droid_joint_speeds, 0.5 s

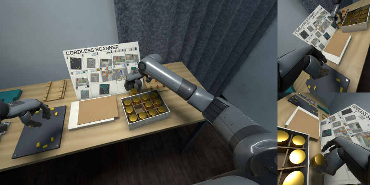R joints 43 35 -37 82 69 -66 -29, 649 -104 67, 0 -1 -100, 45 89 -1, 32, tips 17 13 123, 27 79 125, 6 44 75, -13 40 67. L joints 31 114 -50 137 82 -27 18, 465 305 164, -2 1 -100, -87 50 2, 20, tips 16 -29 123, 25 -65 125, 6 -65 125, -13 -40 67. Torso joints 659. Base. Camera 127 -18 612, 66 -15 -74, -22 -97 0

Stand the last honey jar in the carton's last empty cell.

[-0.02, -0.02, -0.02, -0.03, -0.02, 0.04, -0.03, 0.66, 0.000, 0.000, 0.000, 0.000, 0.000, 0.000, 0.000, 0.000, 0.000, 0.000, 0.000, 0.000, 0.00, 0.00, 0.00, 0.00, 0.00, 0.00, 0.00, 0.79, 0.000, 0.000, 0.000, 0.000, 0.000, 0.000, 0.000, 0.000, 0.000, 0.000, 0.000, 0.000, 0.000, 0.000, 0.000, 0.000]
